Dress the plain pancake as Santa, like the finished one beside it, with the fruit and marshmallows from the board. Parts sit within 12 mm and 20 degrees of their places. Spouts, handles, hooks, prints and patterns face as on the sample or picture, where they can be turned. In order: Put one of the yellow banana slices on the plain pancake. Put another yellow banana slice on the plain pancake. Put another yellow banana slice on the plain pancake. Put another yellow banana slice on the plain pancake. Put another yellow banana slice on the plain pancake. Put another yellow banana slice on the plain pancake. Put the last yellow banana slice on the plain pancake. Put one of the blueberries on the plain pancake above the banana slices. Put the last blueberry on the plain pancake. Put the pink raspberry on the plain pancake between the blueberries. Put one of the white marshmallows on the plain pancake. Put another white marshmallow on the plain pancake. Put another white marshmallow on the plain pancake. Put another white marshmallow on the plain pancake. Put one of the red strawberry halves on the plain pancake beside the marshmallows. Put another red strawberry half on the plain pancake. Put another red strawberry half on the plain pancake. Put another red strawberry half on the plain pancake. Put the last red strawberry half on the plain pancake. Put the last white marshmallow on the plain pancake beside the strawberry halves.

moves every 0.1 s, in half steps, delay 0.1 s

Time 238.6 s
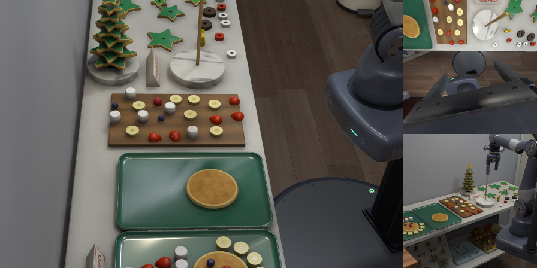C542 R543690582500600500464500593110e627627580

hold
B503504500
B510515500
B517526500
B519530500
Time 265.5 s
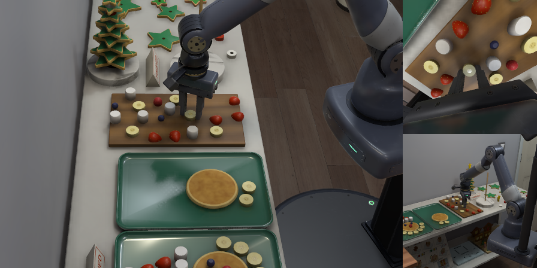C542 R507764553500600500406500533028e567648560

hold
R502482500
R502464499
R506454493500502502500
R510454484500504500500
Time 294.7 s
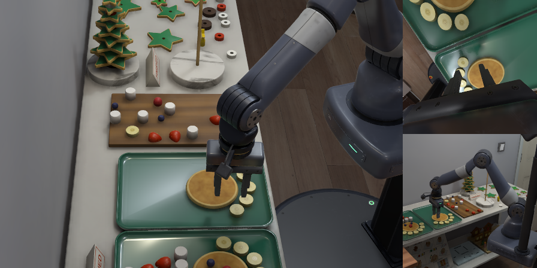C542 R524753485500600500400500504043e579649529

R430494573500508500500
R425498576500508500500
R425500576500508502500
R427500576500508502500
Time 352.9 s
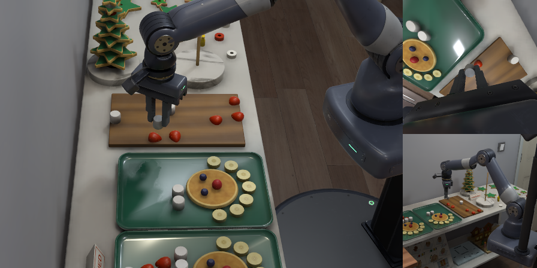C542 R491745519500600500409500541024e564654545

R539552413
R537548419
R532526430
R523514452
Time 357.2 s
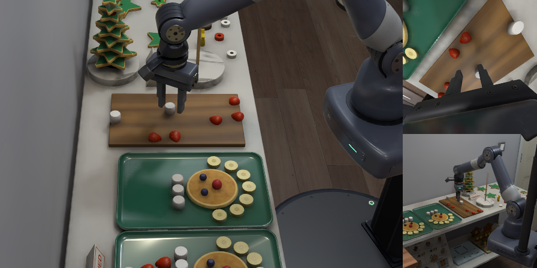C542 R495754551500600500409500541038e565650559

R498512539
R499506518
R500502506
hold
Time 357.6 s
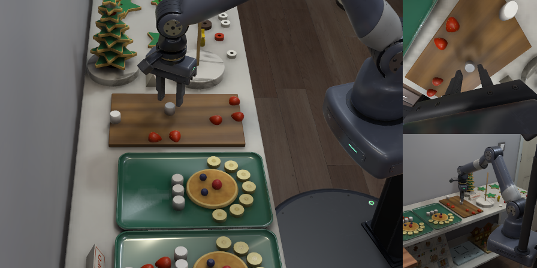C542 R494756556500600500409500541038e564651561

hold
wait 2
R502498499
hold
hold
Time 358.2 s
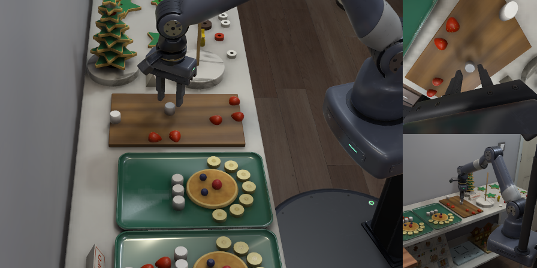C542 R494756556500600500409500541038e564651561

hold
R502510500
R502520500
R502524500
R500522500
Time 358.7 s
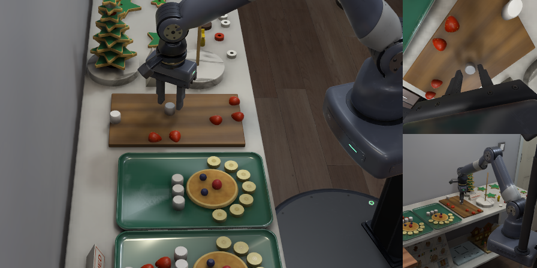C542 R494759556500600500409500541038e562652561

R502516500
R502508500
R501504502
hold
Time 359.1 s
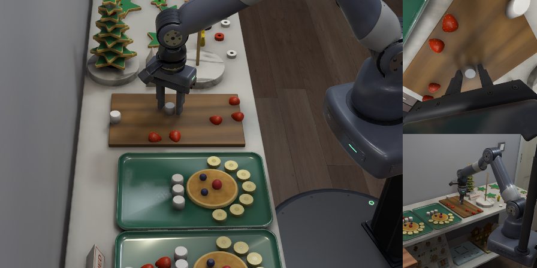C542 R494762556500600500409500541038e561653561

hold
R502498500500500500485
hold
hold
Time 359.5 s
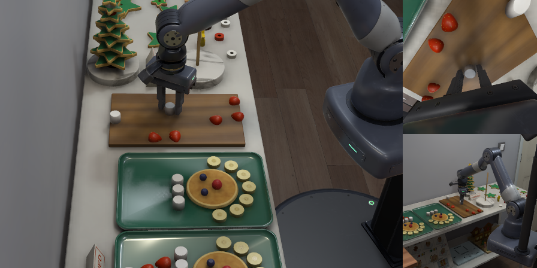C542 R494762556500600500409500541025e561653561

hold
hold
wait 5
R500480500
R500462498
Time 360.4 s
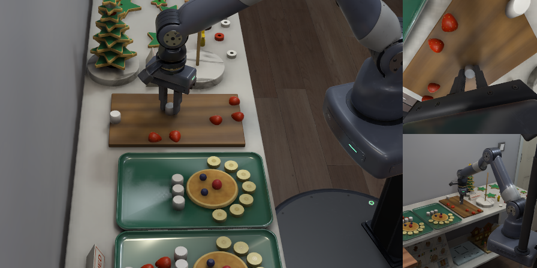C542 R494761556500600500409500541023e562653561

R502454492
R504456483500498500500
R506464462500496500500
R507474440500496500500
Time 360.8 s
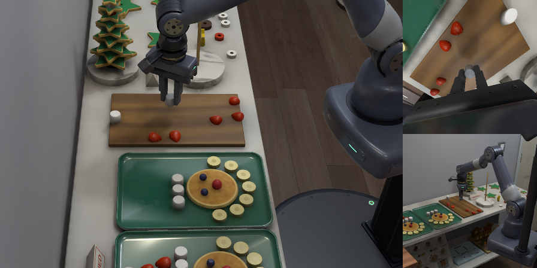C542 R495752551500600500408500540023e566649559

R510486422500496500500
R510494412
R511500410498496500500
R511502410498496500500
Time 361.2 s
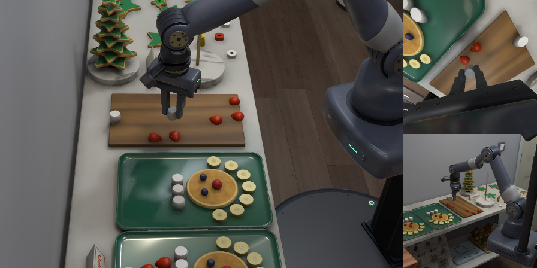C542 R497750532500600500407500537023e567650551

R510510412500496500500
R510520412500496500500
R511524418
R510520428498496501500
